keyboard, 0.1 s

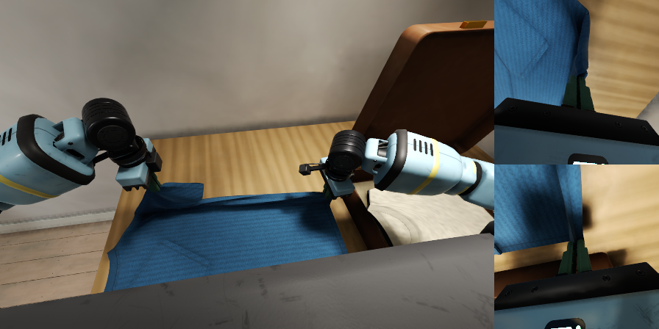R 253 527 295, 13 99 2, -14 0 99, 5. L -242 428 261, 0 100 1, -14 -1 99, 3. Base. Head -8 52. Camera 1355, 0 79 61, 100 0 0

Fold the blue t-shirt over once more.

R> r1 s3 L> d2 r2 s11 z3
